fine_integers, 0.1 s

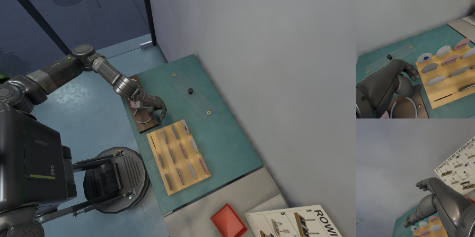R 462 -371 427, 41 90 -14, 91 -41 0, 96, tips 15 -12 123, 21 106 124, 4 106 125, -13 107 122, -28 104 102. L 488 66 131, -14 -38 -91, -98 -5 17, 14, tips 15 -32 124, 24 -61 125, 6 -61 126, -10 -40 66, -22 -39 60. Base. Camera 472 -249 840, 13 36 -92, 93 -37 -1
46165,-37057,42676,-16349,-10515,-14234,9600,1494,-1203,12307,2111,10564,12424,395,10633,12533,-1255,10668,12163,-2815,10436,10223,48790,6571,13125,20178,-18621,2288,1368,1516,-3233,12446,2399,-6088,12548,601,-6114,12564,-981,-4013,6576,-2166,-3886,5952,0,0,0

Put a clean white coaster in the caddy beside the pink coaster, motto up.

46162,-37070,42668,-16345,-10512,-14236,9600,1492,-1200,12307,2112,10562,12425,393,10631,12533,-1256,10666,12164,-2815,10434,10224,49039,2195,12369,19917,-19158,3463,1424,1514,-3254,12448,2397,-6060,12545,603,-6108,12566,-983,-4020,6562,-2148,-3887,5954,-8,-9,-1
